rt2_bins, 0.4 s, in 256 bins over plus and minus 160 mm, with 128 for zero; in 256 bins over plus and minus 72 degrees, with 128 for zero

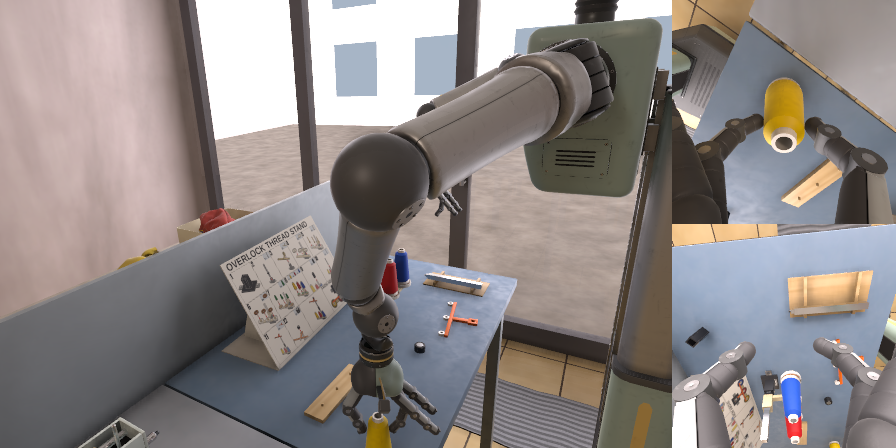R 496 -397 248, 0 0 -100, -100 0 0, 56, tips 0 -38 145, 23 102 129, 0 36 146, -23 103 129. L 299 373 83, 0 0 -100, 87 50 0, 40, tips 0 30 145, 23 -100 131, 0 -27 147, -23 -103 129. Base. Camera 5 944 701, 51 -80 -33, -85 -52 -5

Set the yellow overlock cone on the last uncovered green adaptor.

0 128 128 128 128 128 128 140 128 128 128 128 128 128 128 128 128 128 128 128 128 128 128 128 128 128 216 128 116 124 128 133 132 128 146 121 128 133 132 128 128 128
